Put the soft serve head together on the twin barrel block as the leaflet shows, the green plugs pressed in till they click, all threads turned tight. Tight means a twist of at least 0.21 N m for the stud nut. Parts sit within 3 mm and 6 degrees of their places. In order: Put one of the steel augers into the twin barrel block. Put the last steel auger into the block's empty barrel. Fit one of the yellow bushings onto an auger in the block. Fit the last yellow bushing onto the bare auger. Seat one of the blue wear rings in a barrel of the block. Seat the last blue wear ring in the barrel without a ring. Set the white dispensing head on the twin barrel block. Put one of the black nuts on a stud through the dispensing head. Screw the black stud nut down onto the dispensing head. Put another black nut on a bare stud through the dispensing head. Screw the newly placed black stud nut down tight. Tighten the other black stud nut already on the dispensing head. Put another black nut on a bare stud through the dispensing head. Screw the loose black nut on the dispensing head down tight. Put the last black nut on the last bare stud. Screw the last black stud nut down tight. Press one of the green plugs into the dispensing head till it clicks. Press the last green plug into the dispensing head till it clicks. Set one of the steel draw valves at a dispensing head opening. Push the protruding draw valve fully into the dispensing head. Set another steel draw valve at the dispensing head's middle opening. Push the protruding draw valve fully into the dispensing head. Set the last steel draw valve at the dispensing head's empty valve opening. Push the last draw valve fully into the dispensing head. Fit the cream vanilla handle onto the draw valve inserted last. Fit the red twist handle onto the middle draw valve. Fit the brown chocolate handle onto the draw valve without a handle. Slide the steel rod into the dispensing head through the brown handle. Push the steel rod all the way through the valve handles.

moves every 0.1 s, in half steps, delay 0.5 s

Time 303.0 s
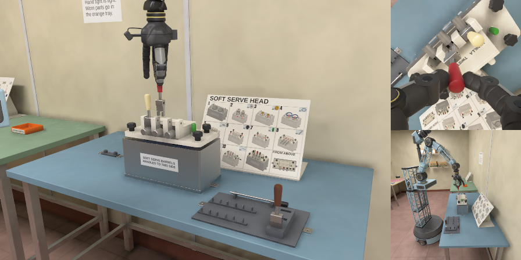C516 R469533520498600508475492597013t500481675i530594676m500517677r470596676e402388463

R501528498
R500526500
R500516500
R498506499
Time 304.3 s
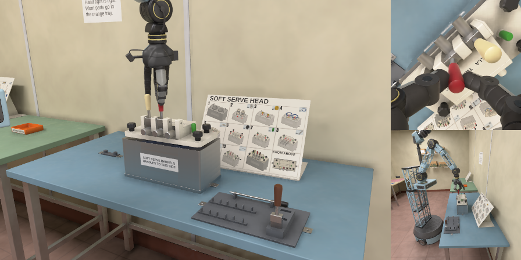C516 R469547520498600508475492597013t500481675i530594676m500517677r470596676e409393468

R500490500t500492500i500512494m500507500r500512493
R500470500t500488500i500516492m500512500r500517490
R503450495500498500500t500487500i500519489m500513500r500516490
R521444478t500491501i500514491r500515489
R539452456i500512491r500512491
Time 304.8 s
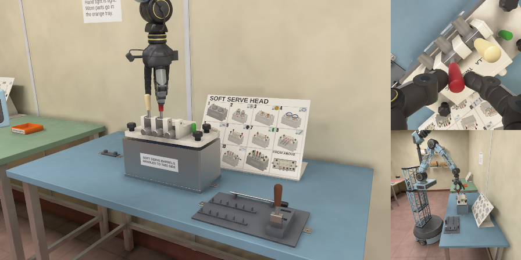C516 R469547520498600508476492597019t500478675i530595676m500520677r470596676e408392468

R559472436i500508493r500508493
R570490423i500506495r500504496
R573508418t500499500e537510483
R574518419r500505496
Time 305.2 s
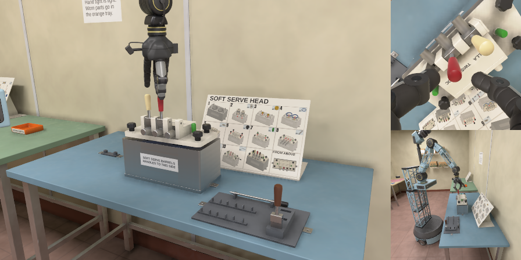C516 R470538519499600508475492597045t500465675i530615664m500533678r470616664e405389463

R571530422r500505496
R570540423
R568546425
R567546427
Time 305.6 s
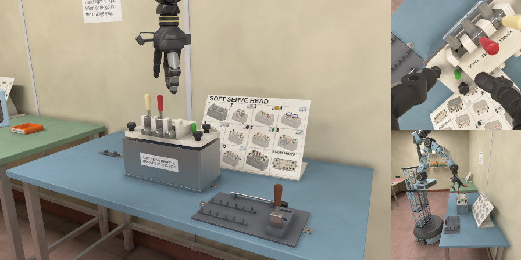C516 R484535504498600508475492597048t500463676i530624657m500535678r470620661e410389457

R567546424
R567546424
R567546424e560538483
R567546427
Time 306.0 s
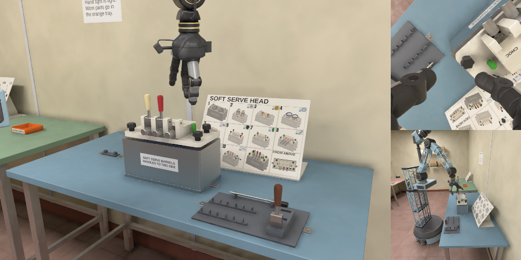C516 R499543488498600508475492596048t500463676i530625657m500535678r470624658e422394454

R567546427
R567546424
R567546424
R566546426
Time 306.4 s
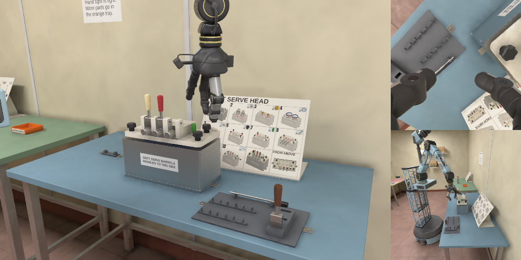C516 R513552473498600508475492596048t500463676i530625657m500535678r470624657e435401450

R567546427
R567546424
R565544427e550556470
R561542432
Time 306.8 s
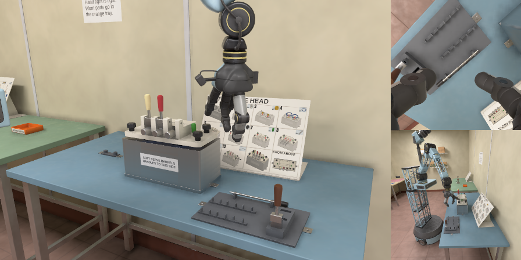C516 R527562457498600508475492596048t500463676i530625657m500535678r470624657e448411444

R548534445498498499500
R537526457
R519512477499500497500
R507504493
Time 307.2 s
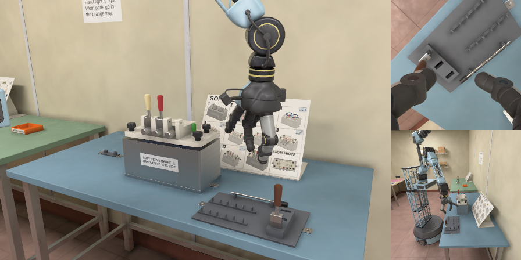C516 R541572442498600508475491597048t500463676i530625657m500535678r470624657e459422436

hold
hold
R499518502t500502500m500499501
R499536502500502500500t500506500m500496501
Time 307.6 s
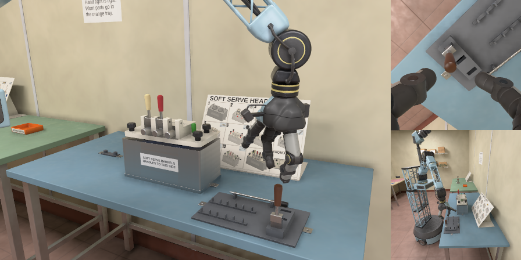C516 R549577433497600508475492596048t500463676i530625657m500535678r470624657e465430431

R499546502t500509500m500492500
R499542502t500511500m500490500
R499536502t500512500m500489500
R499532502t500512500m500489500
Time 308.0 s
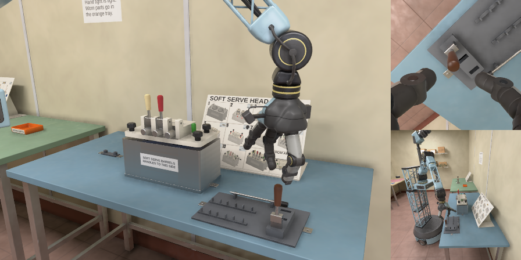C516 R549578433498600508475492596048t500463676i530625657m500535678r470624657e466431431

R500520500t500503499m500496499
Rt500512496i500496504m500483494r500498502
Rt500520491i500493506m500469485r500494505
Rt500527487i500493506m500461478r500492507
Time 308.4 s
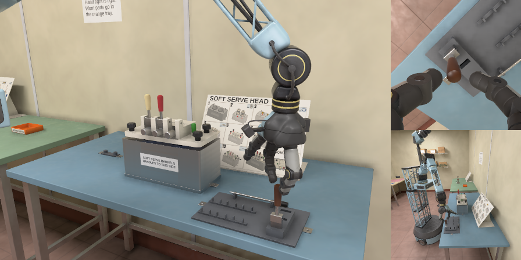C516 R549587433498600508476492597027t500474676i530625657m500524678r470624657e469436431

Ri500492506m500462479r500492506
Ri500492506r500492506
R500496500i500492506r500492506
R500478500t500525488i500492505r500492505
